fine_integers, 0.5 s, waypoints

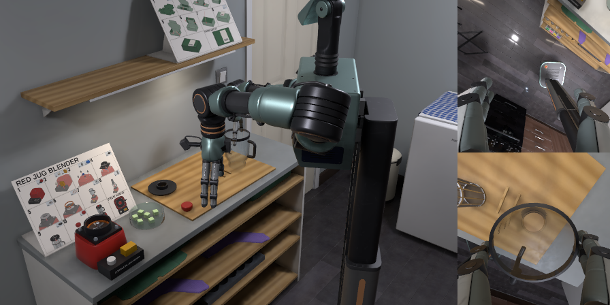R 426 -670 170, 0 0 -100, 2 -100 0, 126, tips 0 -75 145, 12 75 146, -12 73 146. L 314 325 505, 0 0 -100, 0 -100 0, 126, tips 0 75 145, 12 -74 147, -12 -74 147. Base. Camera 78 1370 1158, 17 -87 -46, -98 -18 -2
42564,-66963,16960,31404,335,30,12610,0,-7519,14479,1151,7486,14556,-1151,7272,14583,31414,32536,50548,-31402,1,30,12610,0,7513,14545,1152,-7408,14654,-1151,-7408,14654,0,0,0

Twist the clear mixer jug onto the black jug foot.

42575,-66959,16962,31407,335,30,11336,0,-6531,14741,1152,6300,14857,-1152,6104,14832,31427,32523,50549,-31406,-1,20,12610,0,7515,14544,1151,-7409,14653,-1151,-7409,14653,2,-8,0
